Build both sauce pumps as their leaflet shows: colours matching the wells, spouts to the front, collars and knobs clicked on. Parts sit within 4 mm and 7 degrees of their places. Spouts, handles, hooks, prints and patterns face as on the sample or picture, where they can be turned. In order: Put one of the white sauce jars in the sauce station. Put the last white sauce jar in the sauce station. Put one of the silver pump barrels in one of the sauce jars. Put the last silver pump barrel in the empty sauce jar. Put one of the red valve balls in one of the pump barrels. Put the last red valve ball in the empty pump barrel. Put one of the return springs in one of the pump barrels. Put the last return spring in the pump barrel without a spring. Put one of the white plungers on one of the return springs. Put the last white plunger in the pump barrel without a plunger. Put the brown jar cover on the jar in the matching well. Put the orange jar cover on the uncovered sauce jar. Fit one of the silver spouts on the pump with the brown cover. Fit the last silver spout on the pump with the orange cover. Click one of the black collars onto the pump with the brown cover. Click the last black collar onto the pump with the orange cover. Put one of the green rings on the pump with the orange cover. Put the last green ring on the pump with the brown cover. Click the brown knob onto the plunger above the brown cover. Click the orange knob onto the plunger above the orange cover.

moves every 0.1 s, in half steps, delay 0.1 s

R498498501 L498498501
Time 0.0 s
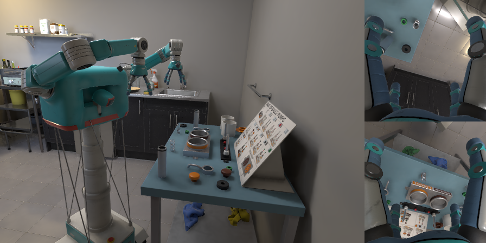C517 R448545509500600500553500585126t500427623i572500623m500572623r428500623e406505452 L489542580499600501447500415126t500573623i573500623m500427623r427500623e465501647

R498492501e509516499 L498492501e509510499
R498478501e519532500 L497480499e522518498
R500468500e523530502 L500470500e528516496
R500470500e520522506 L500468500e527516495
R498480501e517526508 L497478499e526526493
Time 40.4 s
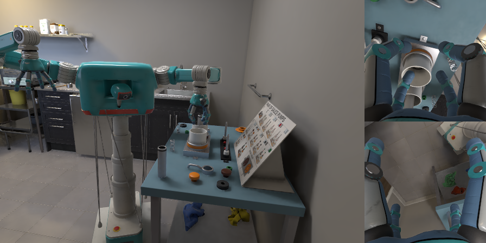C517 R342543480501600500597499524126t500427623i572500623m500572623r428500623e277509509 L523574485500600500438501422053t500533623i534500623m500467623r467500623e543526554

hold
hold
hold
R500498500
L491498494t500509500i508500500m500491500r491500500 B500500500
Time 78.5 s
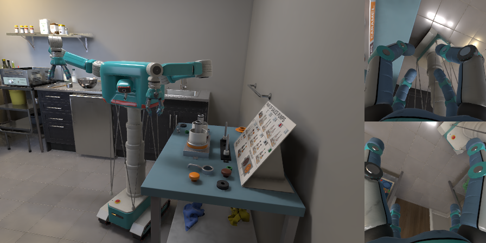C517 R302542601500600499590499456126t500427623i572500623m500572623r428500623e270509664 L465573511501600500445500417043t500528623i528500623m500472623r472500623e527518547

R503498498 L506498501 B486488525
B479490529
L503496508 B473492533
L499498503 B468494541
R501498497 B466495551
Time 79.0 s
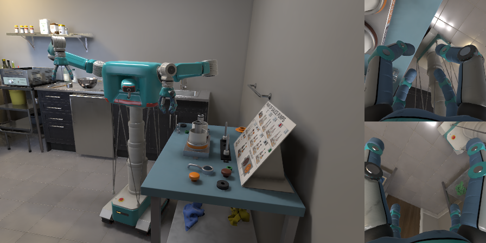C517 R313543594501600499596499474126t500427623i572500623m500572623r428500623e271509651 L491574537501600500461501408043t500528623i528500623m500472623r472500623e545518584

R503496501 B465497556
B466499557
B469500557
L502498499 B474501555
B479502546
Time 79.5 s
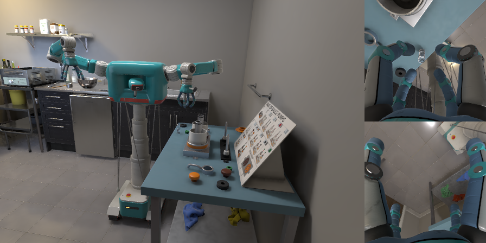C517 R328542593501600499600499492126t500427623i572500623m500572623r428500623e276509639 L514574571501600500479500402043t500528623i528500623m500472623r472500623e558517630

L497498499 B486503532
B494504519
L500500496
L498500494
R498498504
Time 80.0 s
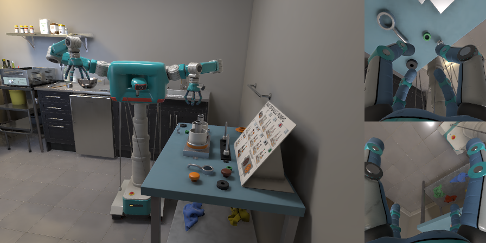C517 R334543591501600499600499500126t500427623i572500623m500572623r428500623e278509635 L520574582501600501487501401043t500528623i528500623m500472623r472500623e560518642

hold
hold
hold
hold
hold
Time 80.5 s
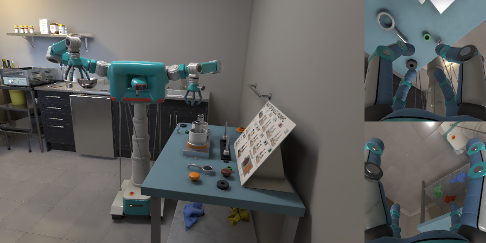C517 R334543591501600499600499500126t500427623i572500623m500572623r428500623e278509635 L520574582501600500487501401043t500528623i528500623m500472623r472500623e560518642

hold
L486512504t500503500i503500500m500497500r497500500 B500500500
L469530508t500512500i512500500m500489500r488500500
L454546513t500516500i516500500m500484500r484500500
L445558514
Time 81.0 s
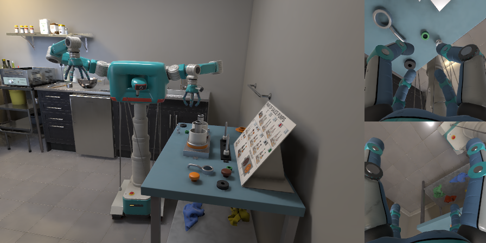C517 R334542592501600499600499500126t500427623i572500623m500572623r428500623e278509635 L516578584501600500487500401055t500535624i534500623m500466623r466500623e560521639

L440566514
L443570515
L449572513500500500500
L458570512
L472556508
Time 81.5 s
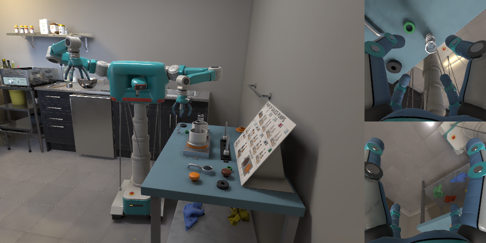C517 R334542592501600499600499500126t500427623i572500623m500572623r428500623e278509635 L500600587501600501487501401075t500544623i544500623m500456623r456500623e556534629

L484540505
L495520503
hold
hold
hold
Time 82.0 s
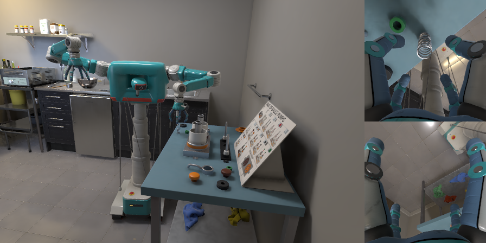C517 R334542592501600499600499500126t500427623i572500623m500572623r428500623e278509635 L498605588501600500487501401075t500544623i544500623m500456623r456500623e556538627

L502512499t500496500i496500500m500504500r504500500
L503528498t500488500i488500500m500512500r512500500
L503534498t500488500i488500500m500512500
L503528501t500488500i488500500m500512500r512500500
L501514502t500497499i496500499m500504499r503500499
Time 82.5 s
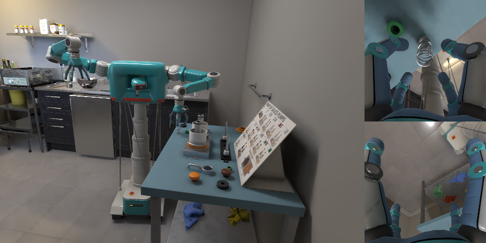C517 R334542592501600499600499500126t500427623i572500623m500572623r428500623e278509635 L499611587501600501487501401055t500533623i534500623m500465623r465500623e555541627

L500502500500500500500t500495499i494500499m500506499r506500499
Lt500499500i499500500m500501500r501500500
Lt500496499i495500499m500505499r505500499
Lt500499501i498500501m500502501r502500501
Lt500497499i496500499m500504499r503500499
